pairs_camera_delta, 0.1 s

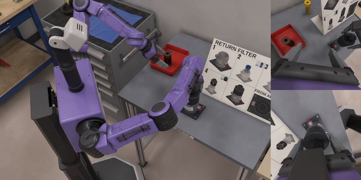R 279 21 1462, 12 64 76, -85 45 -26, 89. L 145 -159 1518, 70 41 58, 10 75 -66, 94. Base. Camera 1269, -11 -65 -75

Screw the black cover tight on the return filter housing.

R: position x=+0 y=+0 z=+0 rotation rx=-4.4 ry=-24.9 rz=-29.1 | L: position x=+0 y=+0 z=+0 grip=+1 | base forward=+0 left=+0 turn_left=+0.0
